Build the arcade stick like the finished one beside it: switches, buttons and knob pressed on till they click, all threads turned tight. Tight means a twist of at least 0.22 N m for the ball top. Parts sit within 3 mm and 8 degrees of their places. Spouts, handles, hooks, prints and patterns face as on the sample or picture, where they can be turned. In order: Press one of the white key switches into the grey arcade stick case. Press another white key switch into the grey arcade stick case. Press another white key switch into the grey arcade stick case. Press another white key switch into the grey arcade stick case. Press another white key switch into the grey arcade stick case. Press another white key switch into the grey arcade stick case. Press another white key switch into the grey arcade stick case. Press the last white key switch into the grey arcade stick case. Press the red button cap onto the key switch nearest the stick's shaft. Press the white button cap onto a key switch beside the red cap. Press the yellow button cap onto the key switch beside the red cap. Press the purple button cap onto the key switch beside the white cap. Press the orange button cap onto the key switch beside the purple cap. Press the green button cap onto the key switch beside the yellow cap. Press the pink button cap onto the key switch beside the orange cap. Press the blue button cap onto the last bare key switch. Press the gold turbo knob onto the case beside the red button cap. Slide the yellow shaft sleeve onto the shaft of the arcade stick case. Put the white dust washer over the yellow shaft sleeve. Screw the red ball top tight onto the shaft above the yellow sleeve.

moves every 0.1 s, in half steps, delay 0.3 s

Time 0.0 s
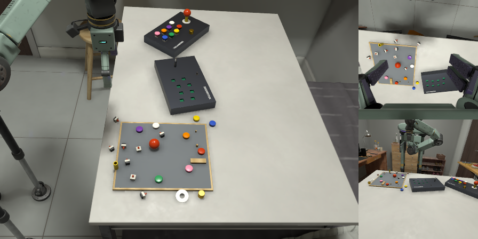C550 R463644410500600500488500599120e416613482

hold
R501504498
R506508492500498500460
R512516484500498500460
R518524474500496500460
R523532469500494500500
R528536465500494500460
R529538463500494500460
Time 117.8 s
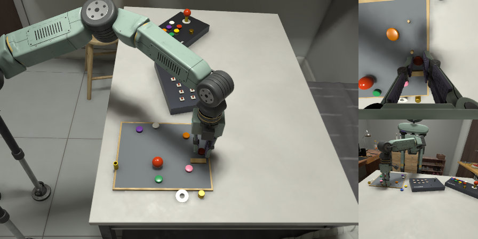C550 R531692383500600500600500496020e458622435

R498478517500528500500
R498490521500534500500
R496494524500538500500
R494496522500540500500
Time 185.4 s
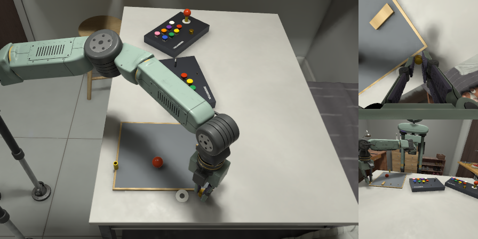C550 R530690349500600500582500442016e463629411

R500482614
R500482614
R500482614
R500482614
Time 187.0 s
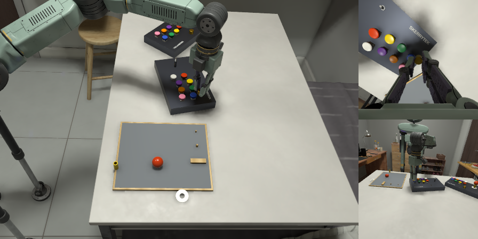C550 R530676437500600500582500442016e443621463

R500506577
R501504549
R500504523
R500502508
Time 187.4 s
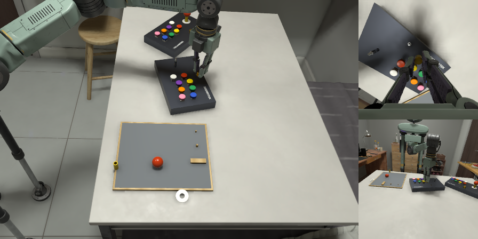C550 R530677459500600499582500442016e441624467

hold
hold
hold
R497510497
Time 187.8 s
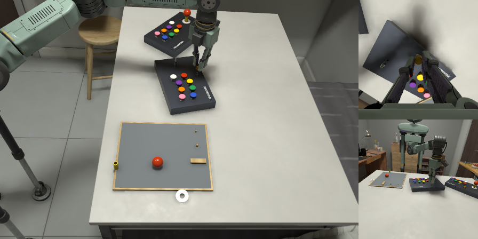C550 R530677464500600500582500442016e440624468

R495520495
R495524497
R498518501
R500510500
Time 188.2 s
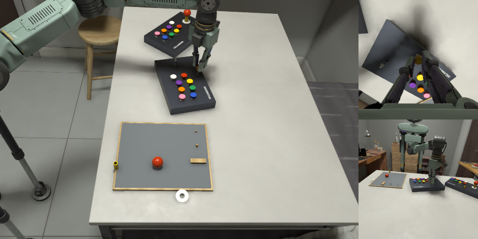C550 R530679463500600500582500442016e440625469

hold
hold
hold
R500506500
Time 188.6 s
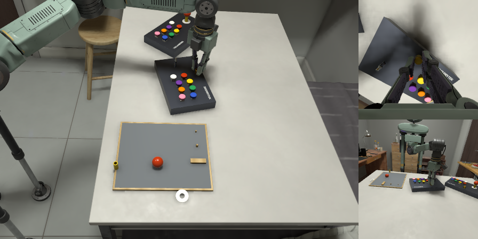C550 R530682464500600500582500442016e440626469

R500512500
R500516500
R499516498
R499516498
R500520500
R500522500
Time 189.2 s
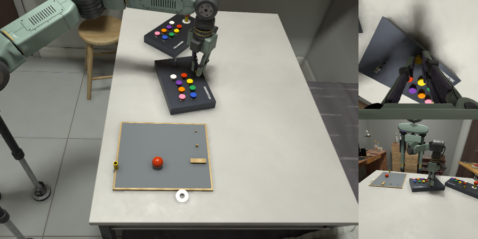C550 R530683464500600500582500442016e439627470

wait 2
R501512498
R501504498499500502510
R499502498
R500500500
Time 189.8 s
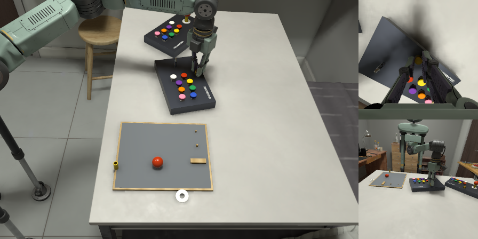C550 R530683464501600500582500442016e439627470

hold
hold
hold
R500492500
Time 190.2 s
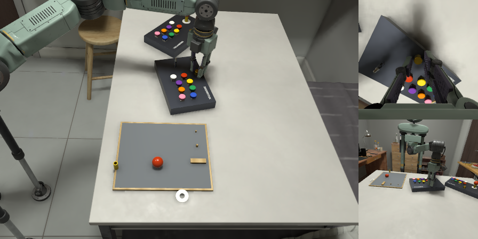C550 R530683463500600500582500442026e440627470

R500484500500500500474
R500486500
hold
hold
hold
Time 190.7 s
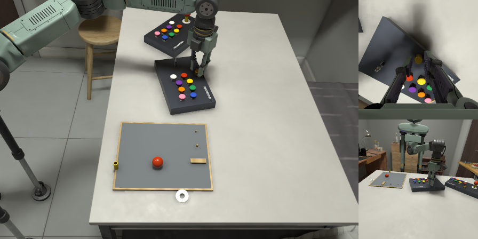C550 R530681463500600500582500442022e440626469

hold
hold
R500506500
R500514500
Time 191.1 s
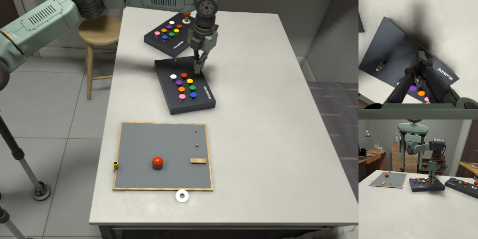C550 R530681463500600500582500442000e440626469

R501518502
R500518500
R500526500
R500534500
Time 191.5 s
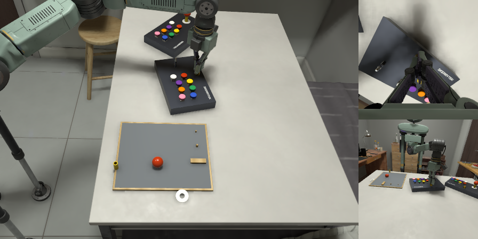C550 R530682463500600500582500442000e440627470

R501542502
R501548502
R502548499
hold
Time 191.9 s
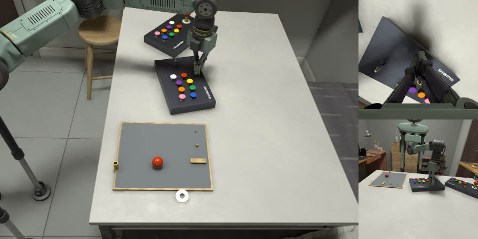C550 R530683463501600500582499442000e439627470

hold
R500538500
R500526500
R499504498
R496482493501502502500
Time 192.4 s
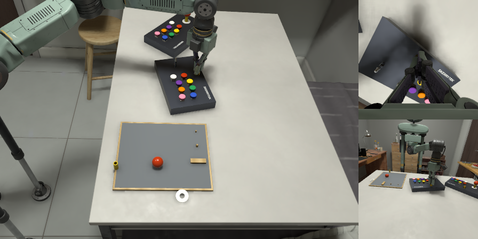C550 R530683463501600500582499442000e439627470

R484468473500504500500
R471462454500506500525
R458480430500510500500
R448496415500514500500
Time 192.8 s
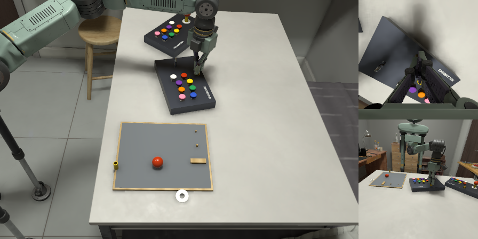C550 R529681462500600500581500442000e438624470

R441504404501516502500
R440504402499516502500e481492513
R440504402499514502500e490514515
R441506404498514501500e495520514
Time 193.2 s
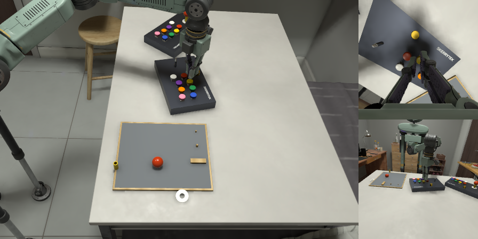C550 R520677448501600500576500435017e432619473

R443506406498514501500
R443506406498514501500
R442506402499516502500
R441508404501516502500e520512488
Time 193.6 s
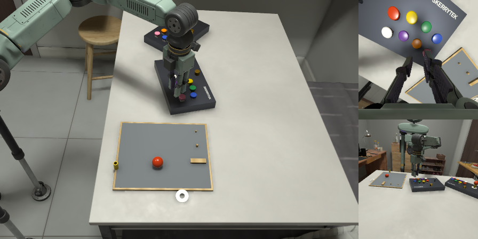C550 R507678428501600500569500428025e430620476

R440508402501514502500e529526486
R443508404498514501500
R443508404498514501500
R441508404498516501500
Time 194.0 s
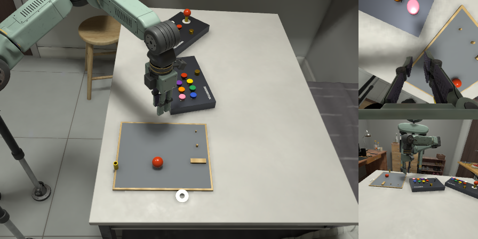C550 R495679408500600501561500421025e434622473

R441508404499516502500
R444508408500514500500
R446508407500514500500
R448506417498512501500
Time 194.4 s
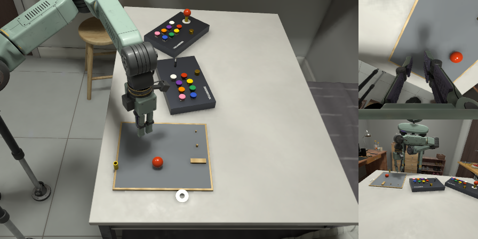C550 R483681388500600500552500415025e440621466

R460506436499510502500
R477504461498506501500
R488502480
hold
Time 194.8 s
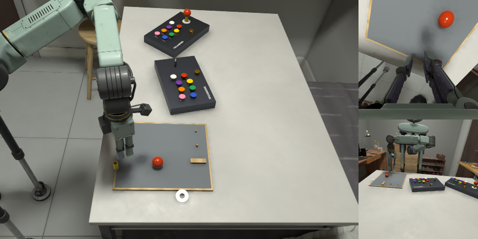C550 R471682370500600500544500410025e447619456

R500500500
hold
hold
R502506499
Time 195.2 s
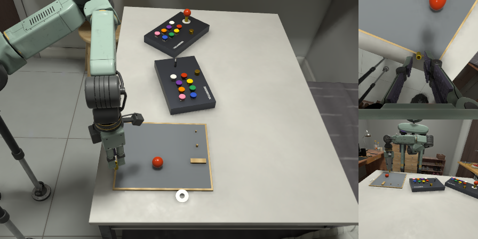C550 R469683366500600500542500409025e448619454

R502512499
R502522499
R500528500e508518498
R500526500
R500516500500500500482
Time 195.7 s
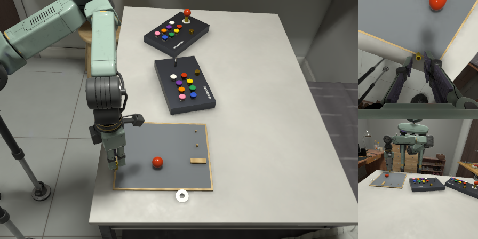C550 R469684366500600500542500409025e448620454

R500508500
R499504498
hold
hold
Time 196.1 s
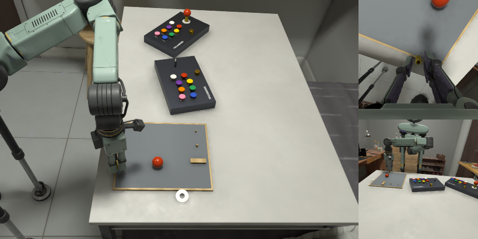C550 R469689366500600500542500409024e449622454

hold
hold
hold
R501490502
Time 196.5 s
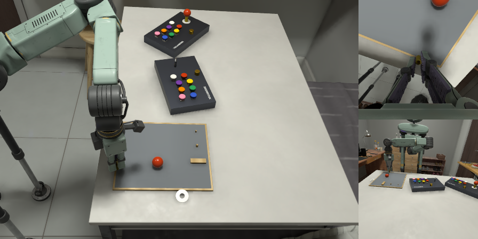C550 R469689366500600500542500409011e449622454

R501478504
R507466517
R514460536
R524466566
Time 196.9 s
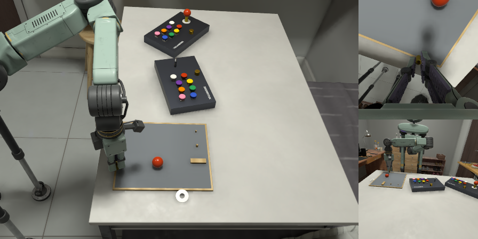C550 R469688366500600500542500409010e449621454

R532476589
R538484604
R542488609
R543488613e451516557
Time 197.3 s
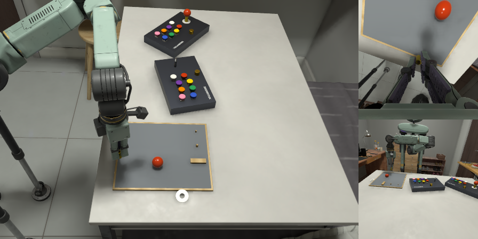C550 R473681376500600499542499409010e442620463

R543488611e455518549
R542488609
R540488607
R543488611
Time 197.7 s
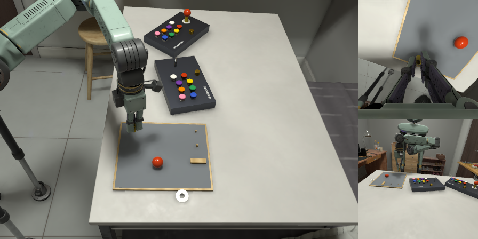C550 R482678398500600499542499409010e432623476

R542488609
R543488611
R540488607
R542488609502500499500
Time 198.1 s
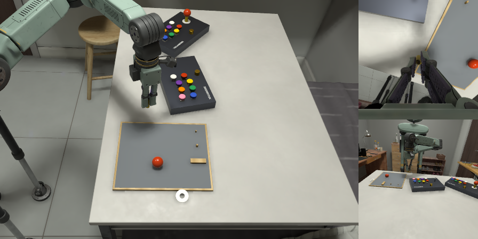C550 R491675421500600499542499409010e424625483

R542488609
R542488609
R542488609
R539490605
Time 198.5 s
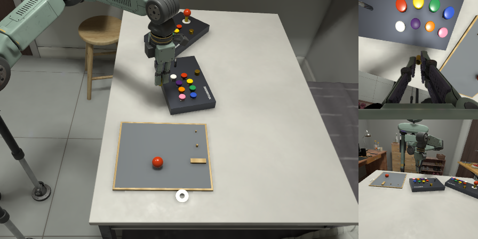C550 R499673443500600499542499409010e420626485

R535496592
R526500565
R517504539
R508504514
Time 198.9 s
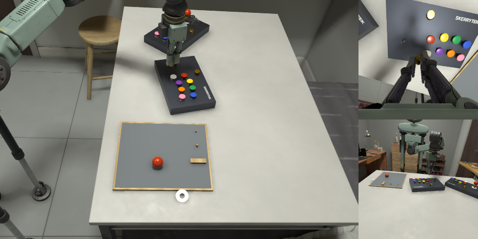C550 R508671465500600499542499409010e422627485

R503502503
hold
hold
R498504501
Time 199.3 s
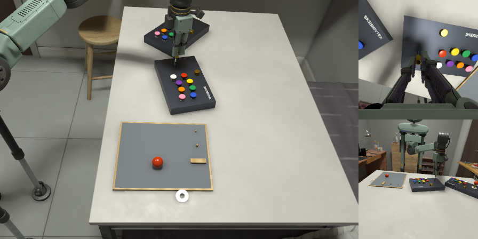C550 R511671473500600500542500409010e423628484

R494510502
R494516502
R498520499
R500524500
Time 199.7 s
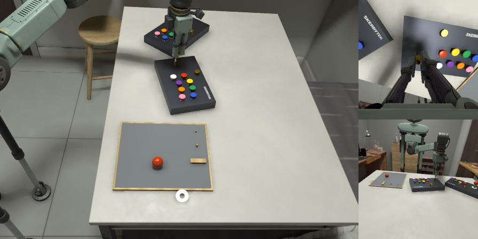C550 R510672473500600500542500409010e422628485

R500526500
R500530500
R500534500
R500530500
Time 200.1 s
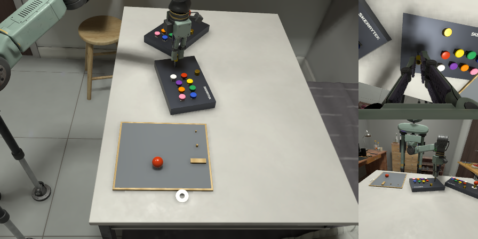C550 R510677473500600500542500409010e421630486

R500520500
R500510500
hold
hold
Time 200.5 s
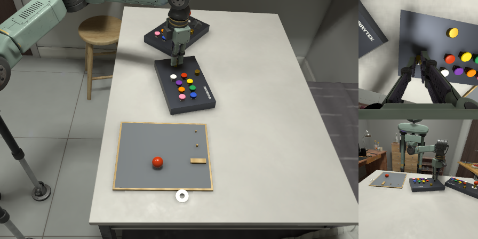C550 R510683473500600500542500409010e421633487

R500502500500500500510
hold
hold
hold
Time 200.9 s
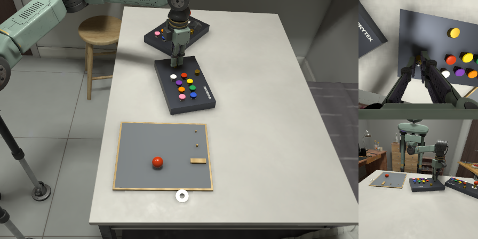C550 R510683473500600500542500409011e421633487

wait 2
R500490500
R499478498
R502464491500498500500
R501458479500494500527e506484492
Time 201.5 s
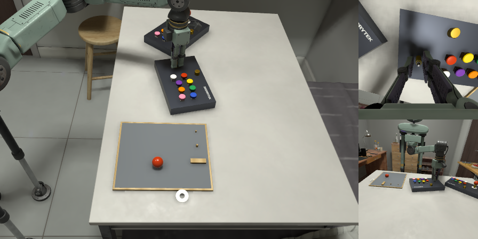C550 R510683473500600500542500409020e421633487

R502464454501488498500e508486492
R503478429503482497500
R505492405503476497500
R506502393503472495500
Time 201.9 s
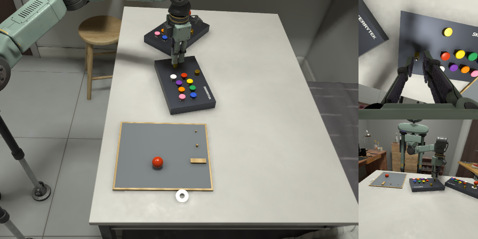C550 R510675470501600500545500411021e422630485

R506510386503470495500
R506510386503470495500
R506510386503470495500
R507510388503470495500
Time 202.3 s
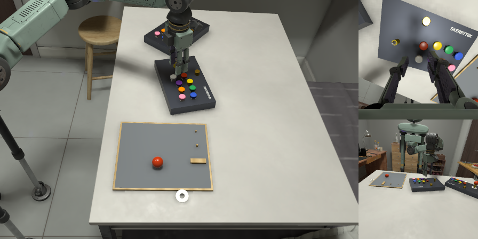C550 R511674450504600503560500420047e427627481

R506510391503470497500
R507510388503470497500
R507510388505470496500
R507512390505470496500
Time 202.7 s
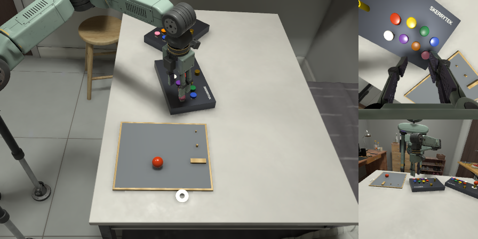C550 R512676427506600507575500434047e436624472

R506512391503470497500
R507512388503470497500e551502422
R507510388505470496500e551504414
R507512390505472496500
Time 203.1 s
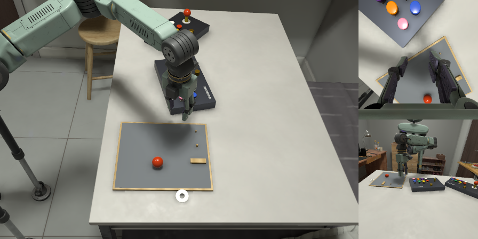C550 R513679404506599512588501452047e447621458

R507512388505472496500
R507516388506470498500
R509518388506470498500
R508522392506472498500
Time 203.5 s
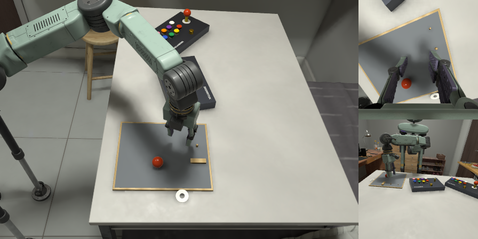C550 R514681381505599517596500472047e456622439

R508526398506474498500
R505528412504478499500
R504522437501484498500
R502514462501490498500
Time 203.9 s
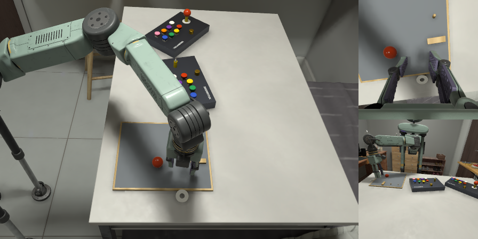C550 R516685358501598522600501493047e462626415

R503506487
hold
hold
hold
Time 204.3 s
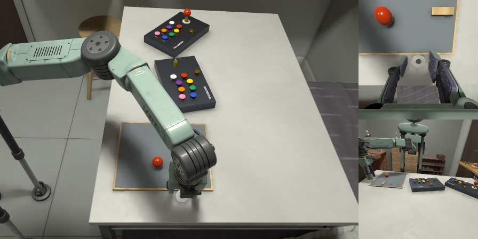C550 R516689346499597524600500503047e463629404

R500500500
hold
hold
R500504500
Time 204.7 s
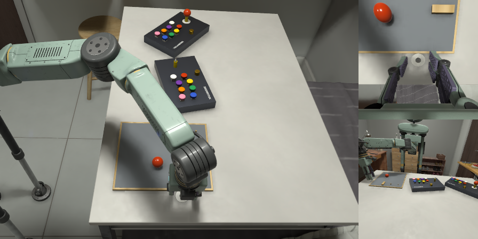C550 R516689346499597524600500503047e463629404

R498510501498500501500
R499516502
R499518504
R499516504
R501512502
hold
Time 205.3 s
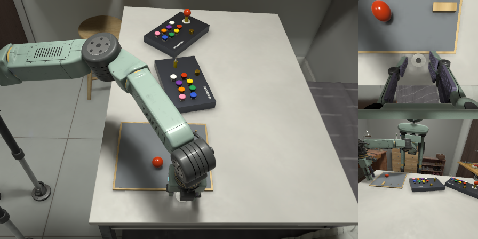C550 R516692346499597523600500503047e463630405

R500502500
hold
hold
R500502500500500500483
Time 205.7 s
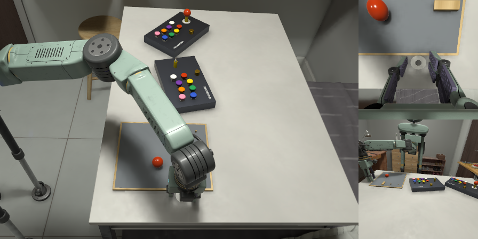C550 R516694347499597523600500503047e463631406

hold
hold
hold
hold
hold
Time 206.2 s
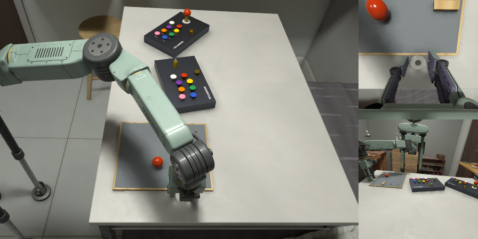C550 R516693347500597523600499503035e463631406

R498502501501500502494
hold
R500502500
hold
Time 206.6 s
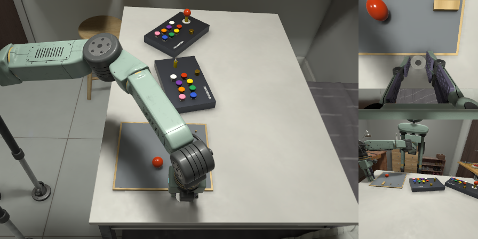C550 R516693347499597523600500503034e463631406

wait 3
R501494502
R500484506
R499472525
R497466549498500499500
